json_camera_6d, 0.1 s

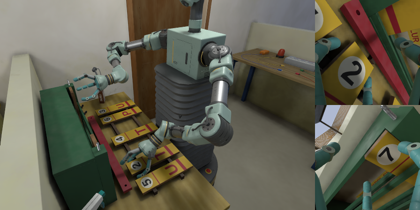R -414 -84 989, -85 36 -38, 3 75 66, 106, tips 0 -60 147, 55 33 146, -52 29 147. L -125 286 868, -70 71 -5, -49 -53 -70, 102, tips 0 59 147, 51 -30 147, -51 -29 146. Base. Camera 764, 0 -84 -55
{"right": {"position": [-0.414, -0.084, 0.989], "rotation": [-0.523, -0.552, 0.649, 0.027, 0.751, 0.660], "gripper": 0.106, "thumb": [0.000, -0.060, 0.147], "index": [0.055, 0.033, 0.146], "middle": [-0.052, 0.029, 0.147]}, "left": {"position": [-0.125, 0.286, 0.868], "rotation": [0.519, 0.466, -0.717, -0.489, -0.527, -0.696], "gripper": 0.102, "thumb": [0.000, 0.059, 0.147], "index": [0.051, -0.030, 0.147], "middle": [-0.051, -0.029, 0.146]}, "base": [0.000, 0.000, 0.000]}

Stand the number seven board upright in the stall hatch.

{"right": {"position": [-0.390, -0.094, 1.003], "rotation": [-0.520, -0.484, 0.704, 0.199, 0.733, 0.651], "gripper": 0.104, "thumb": [0.000, -0.059, 0.147], "index": [0.052, 0.030, 0.147], "middle": [-0.051, 0.030, 0.147]}, "left": {"position": [-0.125, 0.286, 0.868], "rotation": [0.519, 0.466, -0.717, -0.489, -0.526, -0.696], "gripper": 0.102, "thumb": [0.000, 0.060, 0.147], "index": [0.052, -0.030, 0.147], "middle": [-0.052, -0.029, 0.147]}, "base": [0.000, 0.000, 0.000]}
